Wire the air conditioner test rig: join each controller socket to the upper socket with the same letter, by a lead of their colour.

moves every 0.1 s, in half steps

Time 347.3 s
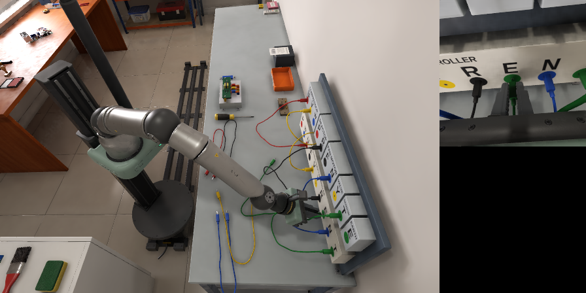C552 R565703330582558497496500400011e450619365

R514500501
R514500501500500498500
R516500501
R518500499
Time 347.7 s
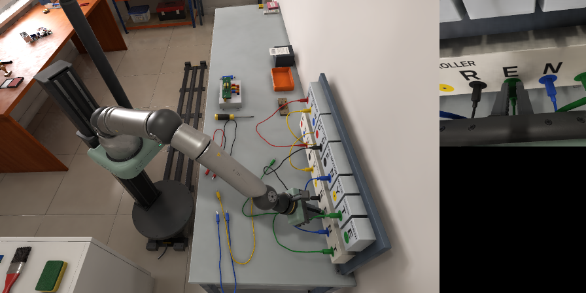C552 R566703330582558497496500400011e451620366

R518500501
hold
hold
hold
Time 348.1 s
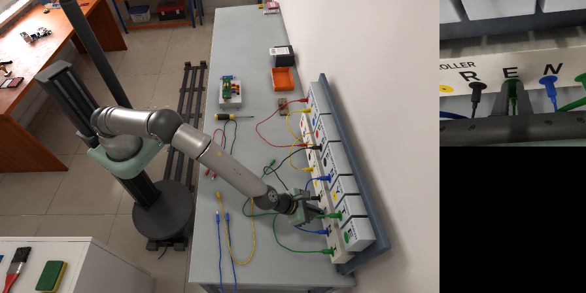C552 R567703330582558497496501400011e452621367

R508500500
R502500500498500498514
hold
R500500502
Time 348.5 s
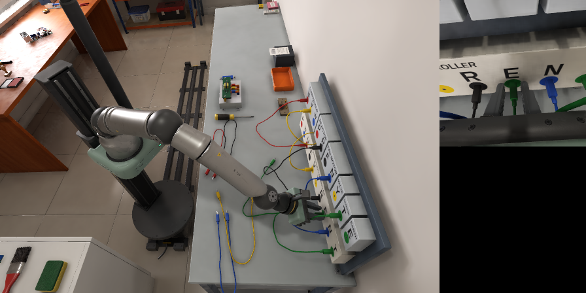C552 R567703330582557496496500400025e451620366

hold
hold
hold
hold
R490492499
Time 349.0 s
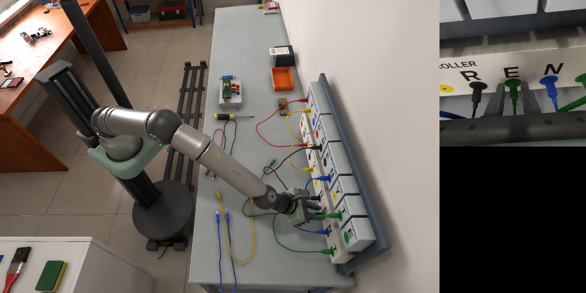C552 R567703330582557496496500400025e451620366

R478484499
R460472500
R446462505e457440490
R434454504e448432493
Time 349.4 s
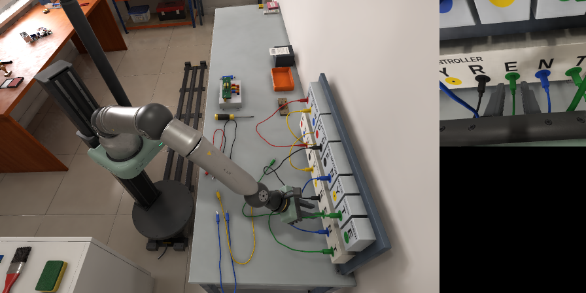C552 R559698330582557496496500400025e444611364

R426452504502500500504e446430501
R415464507
R405478511500498500500
R399486518500496502500
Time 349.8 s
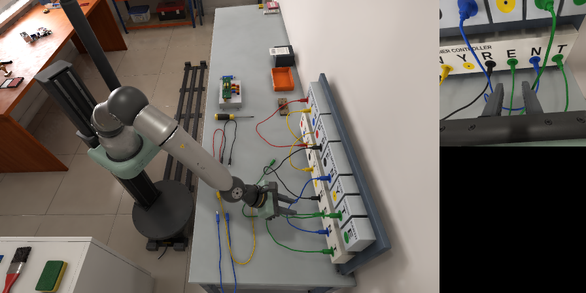C552 R543690331582557496495500400029e432596365

R396486530500492502500
R397486544500488500500
R406490561500486500500
R429496582502482500500
